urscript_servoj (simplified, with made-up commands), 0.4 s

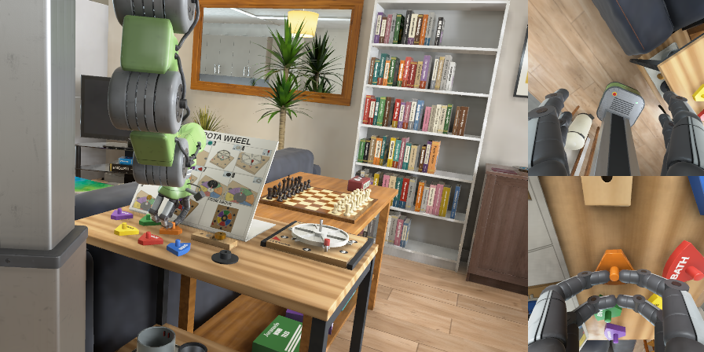R joints 5 -9 43 64 155 112 -11, 511 -182 19, 11 19 -98, -87 50 0, 9, tips 18 -14 132, 18 11 131, -18 8 131, -18 -7 131. L joints 4 -42 91 68 111 158 -141, 409 222 190, 0 1 -100, 37 -93 0, 126, tips 18 74 147, 18 -74 147, -18 -74 147, -18 74 147. Torso joints 760. Base. Camera -670 -316 422, 97 -10 -20, -9 -99 9
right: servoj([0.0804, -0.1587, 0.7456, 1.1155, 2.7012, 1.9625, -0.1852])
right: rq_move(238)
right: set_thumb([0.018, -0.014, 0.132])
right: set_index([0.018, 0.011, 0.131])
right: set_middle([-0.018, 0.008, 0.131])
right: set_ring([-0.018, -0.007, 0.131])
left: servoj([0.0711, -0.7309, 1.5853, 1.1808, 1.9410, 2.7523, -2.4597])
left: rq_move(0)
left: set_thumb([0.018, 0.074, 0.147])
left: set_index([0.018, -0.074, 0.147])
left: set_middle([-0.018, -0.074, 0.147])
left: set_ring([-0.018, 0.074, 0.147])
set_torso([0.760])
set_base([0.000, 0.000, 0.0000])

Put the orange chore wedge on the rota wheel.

right: servoj([0.0809, -0.1654, 0.7595, 1.1221, 2.6913, 1.9826, -0.1934])
right: rq_move(255)
right: set_thumb([0.018, -0.005, 0.126])
right: set_index([0.018, -0.004, 0.122])
right: set_middle([-0.018, -0.006, 0.121])
right: set_ring([-0.018, 0.005, 0.121])
set_base([0.000, 0.000, -0.0001])
